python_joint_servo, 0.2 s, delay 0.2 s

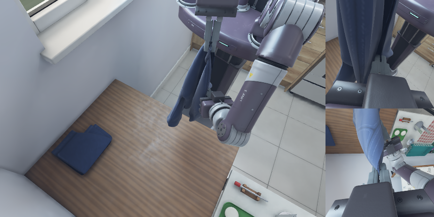R joints -43 10 3 98 0 40 -168, 409 134 612, 35 33 -88, -53 84 10, 7. L joints 15 49 16 76 -151 -95 20, 392 168 414, -58 -67 -47, -76 66 0, 2. Torso joints 928. Base. Camera 790 308 957, -38 -33 -86, -69 73 3
right.servo_j([-0.747, 0.183, 0.054, 1.702, 0.002, 0.697, -2.936])
right.gripper.move(0.007)
left.servo_j([0.269, 0.862, 0.279, 1.322, -2.629, -1.662, 0.357])
left.gripper.move(0.002)
torso.move(0.928)
base.move(0.000, 0.000, 0.000)

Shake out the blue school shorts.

right.servo_j([-0.720, 0.192, 0.054, 1.693, -0.001, 0.695, -2.906])
left.servo_j([0.303, 0.841, 0.286, 1.342, -2.576, -1.629, 0.394])
left.gripper.move(0.000)
